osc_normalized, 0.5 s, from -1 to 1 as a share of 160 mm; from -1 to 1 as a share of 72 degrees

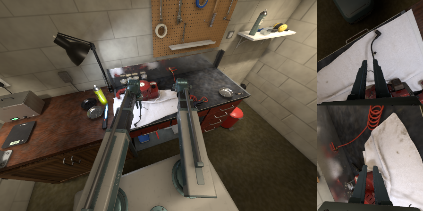R 656 -396 244, 58 -21 -79, -67 43 -61, 14. L 608 -53 194, 0 0 -100, 41 91 0, 14. Camera 35 -26 889, 60 -20 -77, -32 -95 0

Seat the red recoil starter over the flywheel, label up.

[0.000, -0.003, -0.001, 0.000, 0.000, 0.000, 0.66, -0.039, -0.268, 0.000, 0.004, 0.000, -0.018, 0.66]
